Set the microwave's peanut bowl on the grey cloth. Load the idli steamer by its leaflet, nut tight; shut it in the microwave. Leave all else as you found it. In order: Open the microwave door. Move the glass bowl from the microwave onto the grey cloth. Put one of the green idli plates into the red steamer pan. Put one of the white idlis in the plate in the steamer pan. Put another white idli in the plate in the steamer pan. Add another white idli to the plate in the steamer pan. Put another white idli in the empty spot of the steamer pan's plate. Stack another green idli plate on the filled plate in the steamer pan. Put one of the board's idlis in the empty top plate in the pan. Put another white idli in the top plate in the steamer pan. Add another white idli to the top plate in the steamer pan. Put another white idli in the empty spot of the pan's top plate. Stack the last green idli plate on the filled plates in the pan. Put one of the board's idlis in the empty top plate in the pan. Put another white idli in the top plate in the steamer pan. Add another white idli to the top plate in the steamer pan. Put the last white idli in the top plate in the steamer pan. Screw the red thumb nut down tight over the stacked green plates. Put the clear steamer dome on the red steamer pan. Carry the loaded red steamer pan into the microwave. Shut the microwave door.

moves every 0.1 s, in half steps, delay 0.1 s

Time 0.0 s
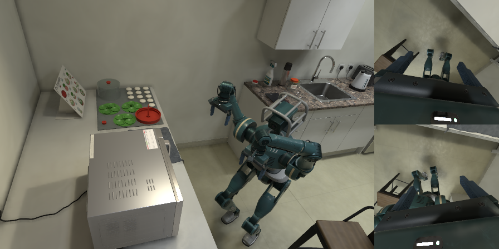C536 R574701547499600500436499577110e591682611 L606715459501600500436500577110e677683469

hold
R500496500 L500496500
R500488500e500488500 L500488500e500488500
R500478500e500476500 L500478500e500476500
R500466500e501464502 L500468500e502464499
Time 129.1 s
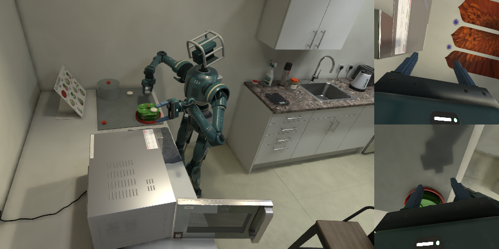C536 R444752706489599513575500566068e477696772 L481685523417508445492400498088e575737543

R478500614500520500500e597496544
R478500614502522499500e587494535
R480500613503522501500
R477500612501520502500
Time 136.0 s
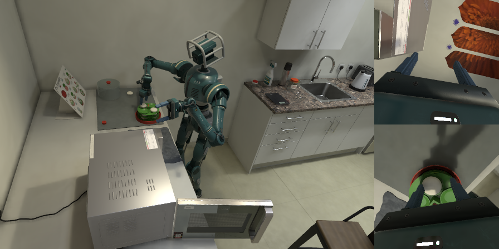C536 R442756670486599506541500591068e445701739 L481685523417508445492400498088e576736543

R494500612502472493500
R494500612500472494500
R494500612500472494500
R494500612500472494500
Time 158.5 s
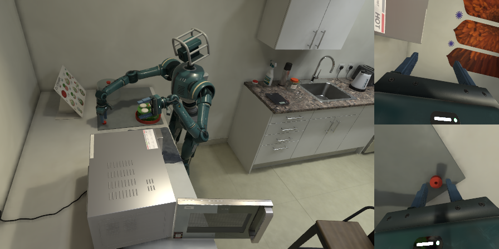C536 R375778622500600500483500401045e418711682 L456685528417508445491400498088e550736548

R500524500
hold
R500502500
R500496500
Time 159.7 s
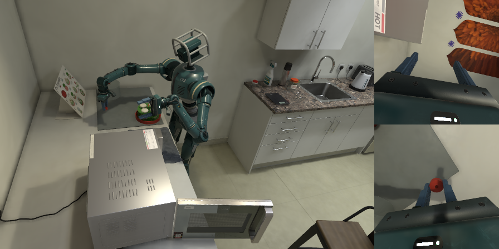C536 R380748624500600500487500401031e414699690 L455685528417508445491400498088e550737548

R577446537499430498500
R590464542501424497500
R597484546501426497500
R600496547501428497500e497498559
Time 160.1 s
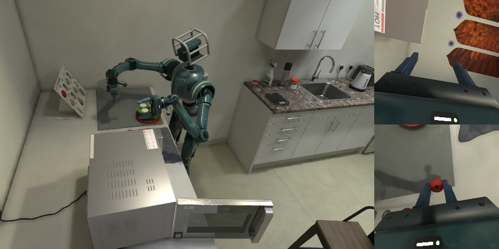C536 R400737633499600500542500409031e412695706 L456685528417508445492400498088e550736548

R601502549501428497500
R602502548499428498500
R602502546499430498500
R602502546501430497500
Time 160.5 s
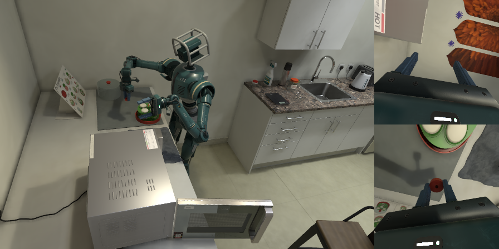C536 R421738643499600499581500442031e412695717 L456685528417508445492400498088e550736548

R602500548501430497500
R601500549501430497500e502500516
R602500546500428500500e500494511
R597502544500432500500
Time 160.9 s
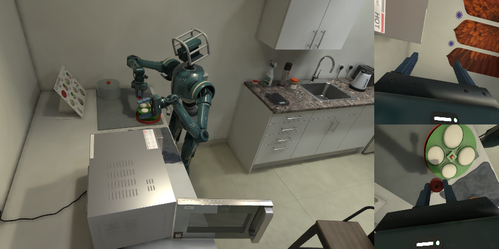C536 R442738653499600500599501490031e412695720 L456685528417508445492400498088e550736548

R573510534501450497500
R544518519501470497500
R520524507499484498500
R507524502
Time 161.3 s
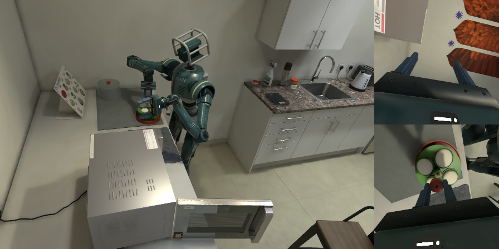C536 R453740658499600500599501515031e412696720 L456685528417508445491400498088e550736548

R502516499
hold
hold
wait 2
R500520500
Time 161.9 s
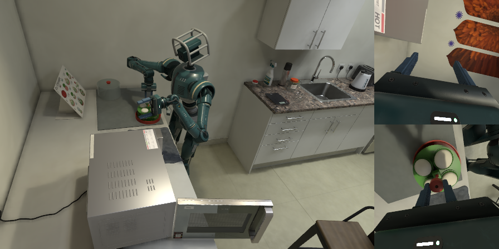C536 R453743658499600499599501516031e412698720 L456685528417508445492400498088e550736548

R502542499
R502546499
R502536499
R500518500
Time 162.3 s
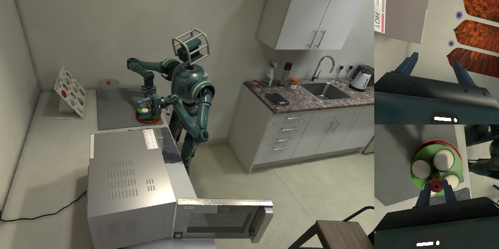C536 R453750658499600499599501516031e412703720 L455685528417508445491400498088e550736548

R500506500
hold
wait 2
R500500500
R500504500
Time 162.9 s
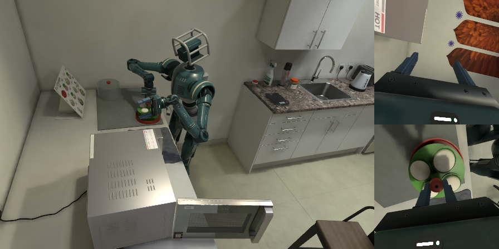C536 R453752658499600499599501516031e413703720 L456685528417508445492400498088e550736548

R500506500
R500508500
R500508500
R500510500
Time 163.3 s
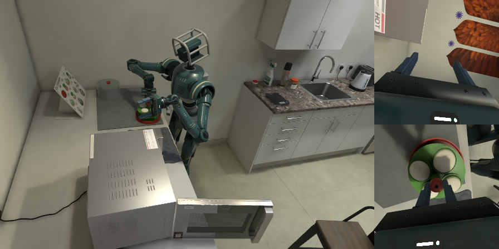C536 R453753658499600499599501516031e413704720 L456685528417508445492400498088e550736548

R500510500
R500510500
R500500500
hold
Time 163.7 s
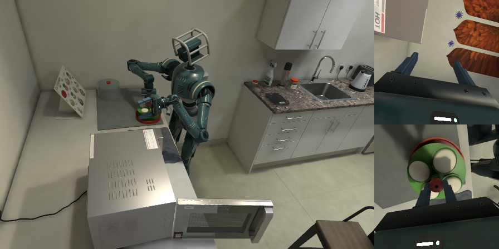C536 R453754658499600499599501516031e413705720 L456685528417508445492400498088e550736548

hold
hold
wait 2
R500500500500544500500
R500502500500588500500
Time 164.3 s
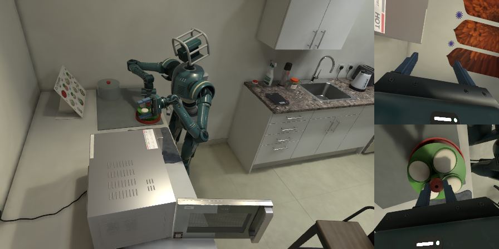C536 R453754658499600499599501513031e413705720 L456685528417508445492400498088e550736548

R500502500500606500500
R500502500500608500500
R500502500500608500500
R500502500500608500500e500500500
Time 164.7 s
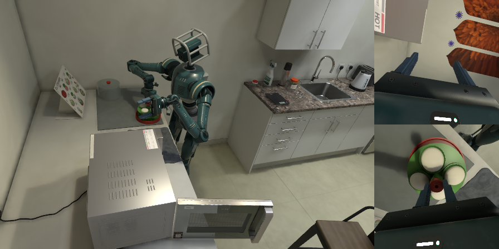C536 R453754658499600499586501449031e413706720 L456685528417508445492400498088e550736548

R500502500500608500500
R500502500500608500500
R500502500500608500500
R500502500500608500500
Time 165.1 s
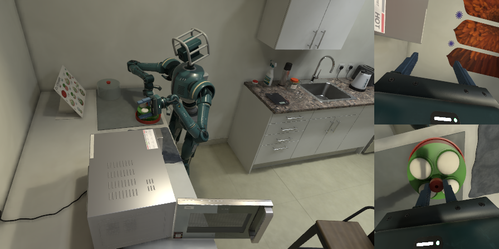C536 R453754658499600500514500401031e413707720 L456685528417508445492400498088e550736548

R500502500500608500500
R500502500500608500500e500502500
R500502500500608500500
R500502500500608500500
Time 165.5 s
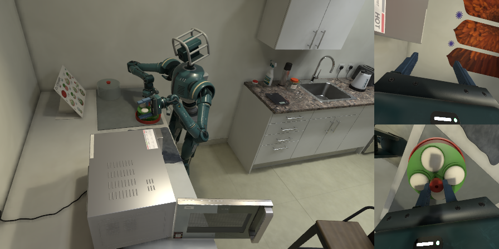C536 R453755658499600500440499420031e413708720 L456685528417508445492400498088e550736548

R500502500500608500500
R502502499500608500500e498498501
R502502499500608500500
R502502499500608500500
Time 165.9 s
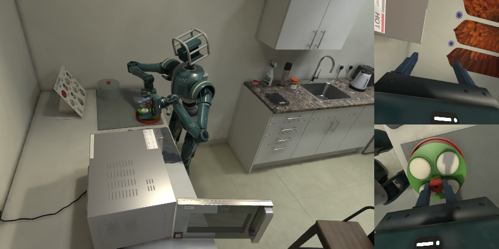C536 R453755658499600500403499477031e413708720 L456685528417508445492400498088e550736548

R502502499500608500500
R502502499500608500500
R502502499500606500500
R502502499500606500500
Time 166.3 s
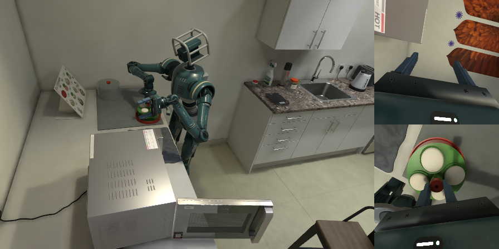C536 R453755658499600500415499553031e413709720 L455685528417508445491400498088e550736548

R502502499500608500500
R502502499500608500500
R500502500500608500500e500498500
R500502500500606500500
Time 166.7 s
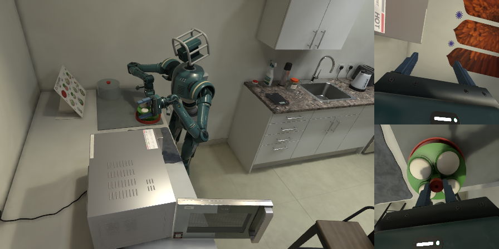C536 R453755658499600500477500597031e413711720 L456685528417508445492400498088e550736548

R500502500500590500500
R500502500500570500510
R502502499500540500500
hold
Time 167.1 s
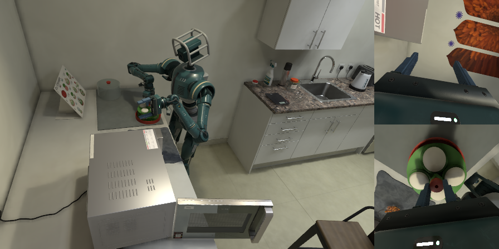C536 R453755658499600500541501591033e413711720 L456685528417508445491400498088e550737548

hold
R500498500500492500500
R500498500500456500500
R498500501500418500500
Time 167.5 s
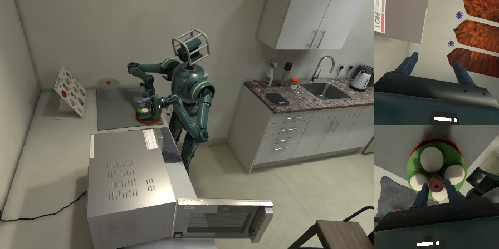C536 R454755658499600499542501591041e413711720 L456685528417508445492400498088e550737548

R498500501500398500500
R500500500500394500500
R500500500500394500500
R500500500500394500500e499488498
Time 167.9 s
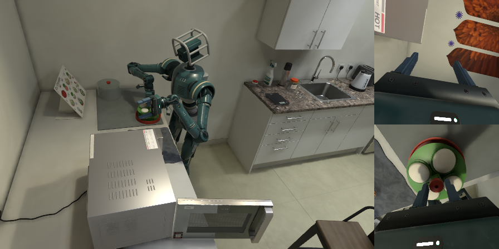C536 R454755658499600500470500595041e413711720 L456685528417508445492400498088e550737548

R500500500500392500500
R500500500500392500500
R500500500500394500500
R500500500500394500500
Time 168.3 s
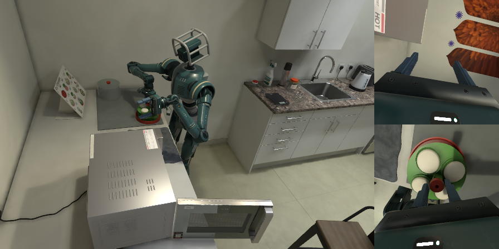C536 R454755658499600500416500555041e413709720 L456685528417508445492400498088e550737548

R500500500500394500500
R500500500500394500500
R500500500500394500500
R500500500500392500500e498490501
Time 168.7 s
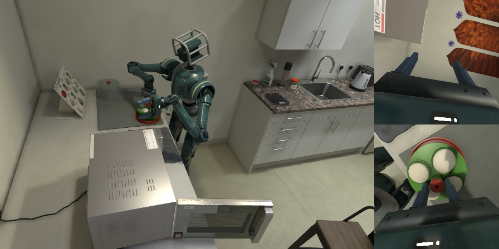C536 R454755658499600500402499481041e413709720 L456685528417508445492400498088e550737548

R500500500500392500500
R500500500500394500500
R500500500500394500500
R500500500500394500500
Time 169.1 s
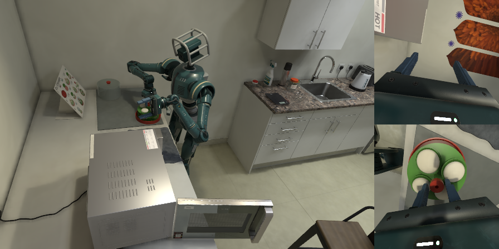C536 R454755658499600500444499417041e413707720 L456685528417508445492400498088e550737548

R500500500500394500500
R500500500500392500500e498488501
R500500500500392500500
R500500500500394500500
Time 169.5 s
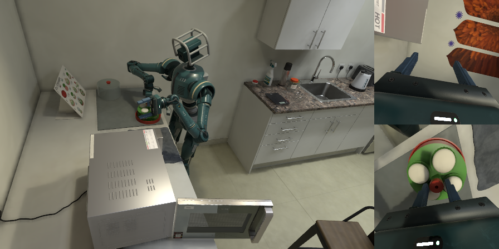C536 R454755658499600500519500402041e413706720 L456685528417508445492400498088e550737548

R500500500500394500500
R500500500500396500500
R500500500500410500500
R500500500500430500500
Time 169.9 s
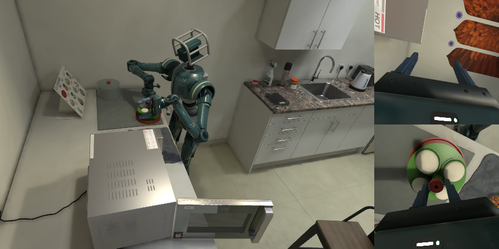C536 R454755658499600500582501443041e413706720 L456685528417508445491400498088e550737548

R500500500500460500500
hold
hold
R500500500500500500469
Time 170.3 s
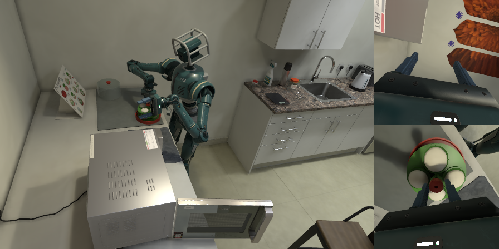C536 R454755658499600500596501473041e413706720 L456685528417508445492400498088e550737548

hold
hold
R500500500
hold
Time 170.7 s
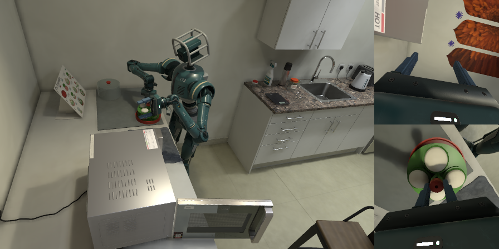C536 R453755658499600500596501473032e413706720 L456685528417508445492400498088e550737548

hold
R500500500499544498500
R500500500499588498500
R500500500500606500500e499498503
R500500500500606500500
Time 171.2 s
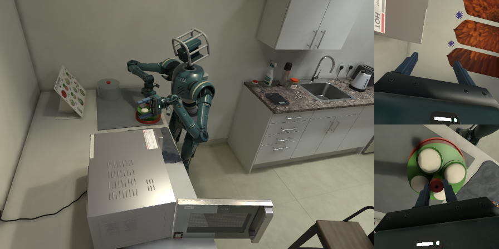C536 R453755658499600500578500437032e413706720 L456685528417508445492400498088e550737548

R500500500500608500500
R500500500500608500500
R500500500500606500500
R500500500500606500500
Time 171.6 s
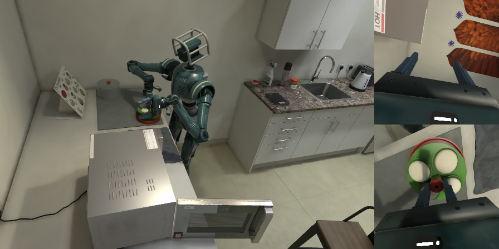C536 R454755658499600500511500401032e413707720 L456685528417508445492400498088e550736548

R500500500500606500500
R500500500500608500500e500500500
R500500500500608500500
R500500500500606500500
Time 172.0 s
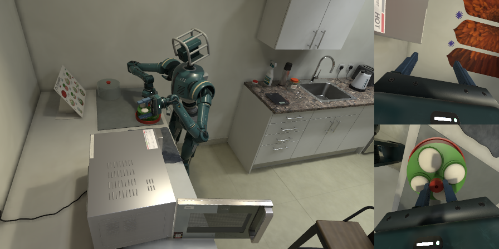C536 R453755658499600500437499422032e413708720 L456685528417508445492400498088e550736548

R500500500500606500500
R500500500500608500500
R500500500500608500500
R500500500500606500500e500498500
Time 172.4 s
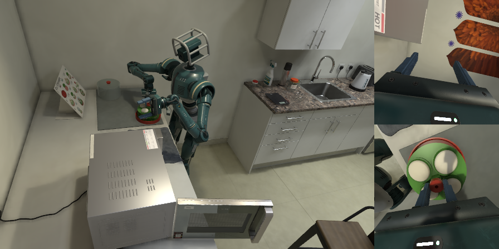C536 R453755658499600500401499489032e413709720 L456685528417508445492400498088e550736548

R500502500500606500500
R500502500500606500500
R500500500500608500500
R500502500500608500500
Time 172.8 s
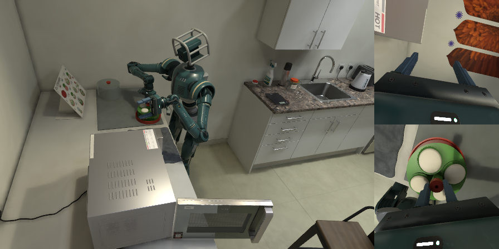C536 R453755658499600500421500562032e413709720 L456685528417508445492400498088e550736548

R500502500500606500500
R500502500500606500500
R500502500500608500500e500500500
R500502500500604500500
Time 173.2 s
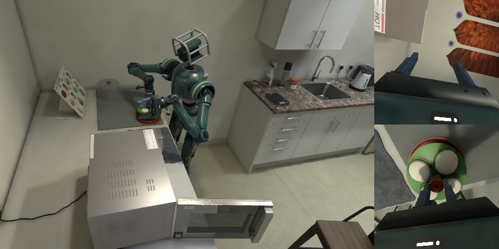C536 R453756658499600499488500599032e413711720 L456685528417508445492400498088e550736548

R500500500500590500500
R500500500500570500510
R500500500500540500509
hold
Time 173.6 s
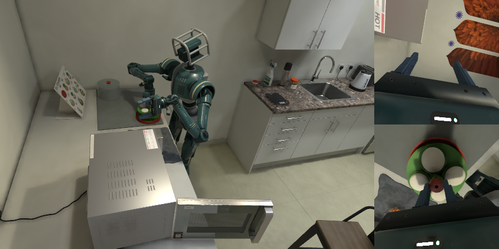C536 R453756658499600499545501589036e414712720 L456685528417508445492400498088e550737548

hold
R500500500500492500500
R500500500500456500500
R500500500500418500500
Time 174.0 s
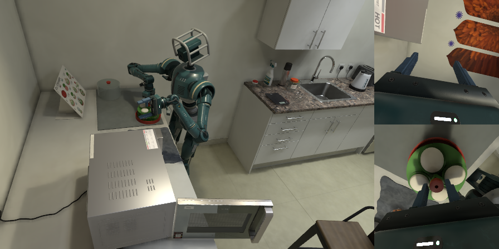C536 R453756658499600499542501591041e414712720 L456685528417508445492400498088e550736548

R500500500500398500500
R500500500500394500500
R500500500500392500500e498488501
R500500500500392500500
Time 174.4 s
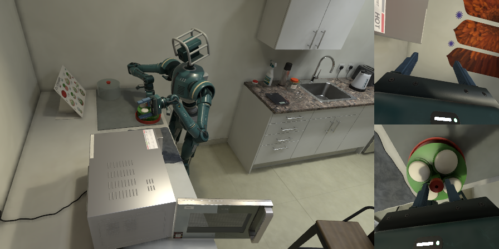C536 R453756658499600499461500592041e413710720 L456685528417508445491400498088e550736548

R500500500500394500500
R500500500500394500500
R500500500500394500500
R500500500500394500500
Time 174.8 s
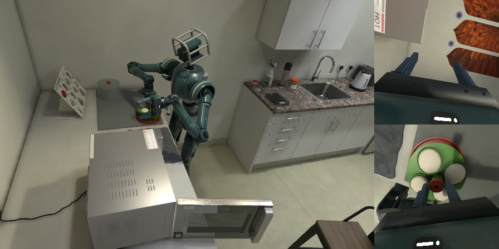C536 R453756658499600499412500547041e413710720 L456685528417508445492400498088e550736548

R500500500500392500500
R500500500500392500500
R500500500500394500500e498490501
R500500500500394500500
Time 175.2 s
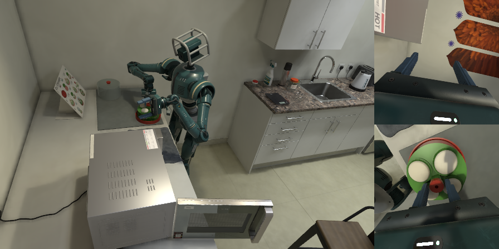C536 R453756657500600499404499471041e413709720 L456685528417508445492400498088e550736548

R500500500500394500500
R500500500500394500500
R500500500500392500500
R500500500500392500500
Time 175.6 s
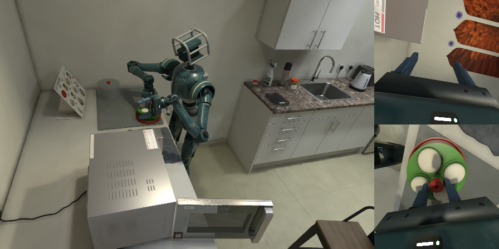C536 R453756657500600500461500408041e413708720 L456685528417508445492400498088e550736548

R500500500498394501500
R500500500498394501500e499490503
R499500503500394500500
R500500500500394500500
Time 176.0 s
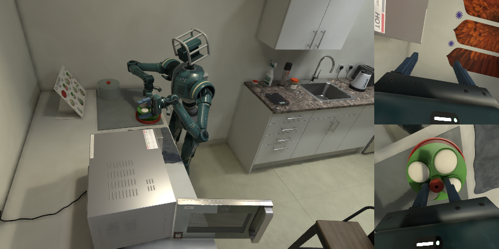C536 R453756658499600500537500407041e413706720 L456685528417508445492400498088e550736548

R500500500500392500500
R500500500500396500500
R500500500500410500500
R500500500500430500500
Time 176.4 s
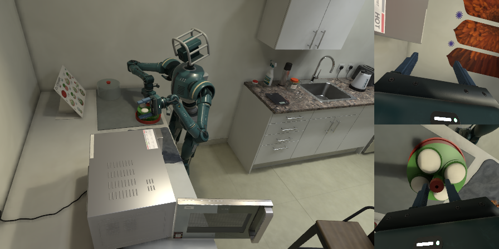C536 R453756658499600500590500456041e413706720 L456685528417508445492400498088e550736548

R500500500500460500500
hold
hold
R500500500500500500469
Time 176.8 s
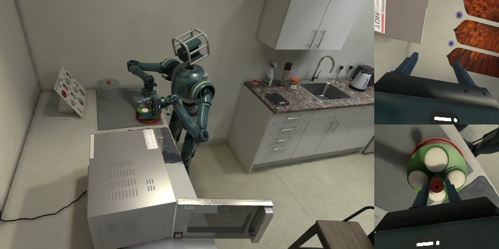C536 R453756658499600500596501472041e413706720 L456685528417508445492400498088e550736548

hold
hold
hold
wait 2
R500500500498544501500e500498504
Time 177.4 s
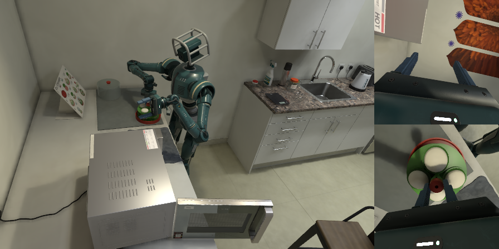C536 R454756658499600500596501473033e413706720 L456685528417508445492400498088e550736548

R499500498498588501500
R499502498500606500500
R497502499500606500500
R498502501500606500500e501502502
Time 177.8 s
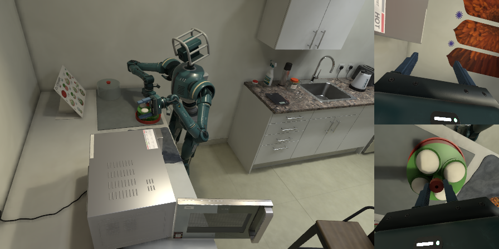C536 R454756658499600499564500423033e413707720 L456685529417508445492400498088e550736548

R498502501500608500500
R498502501500608500500
R498502501500606500500
R498502501500606500500
